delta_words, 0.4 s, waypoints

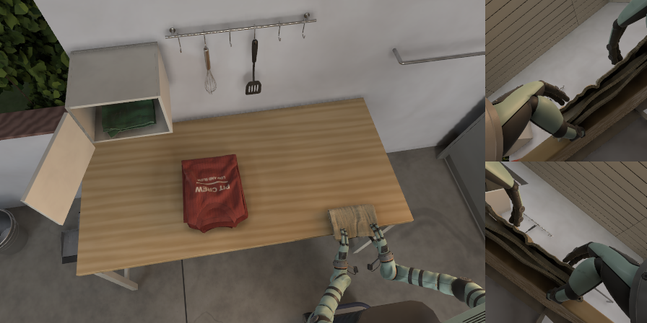R 596 1526 442, -36 23 90, -4 -97 24, 55, tips 13 4 105, 17 71 105, 3 72 105. L 460 1527 420, 5 24 97, 3 97 -24, 55, tips 13 -6 105, 18 -72 106, 3 -74 105. Base. Camera 2335, 0 89 46, 100 0 0

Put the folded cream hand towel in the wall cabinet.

R up 5 tipaway 0 close 14t500508500i500493500m500492500 L up 5 tipaway 0 close 11t500495500i500505500m500508500 B500500500
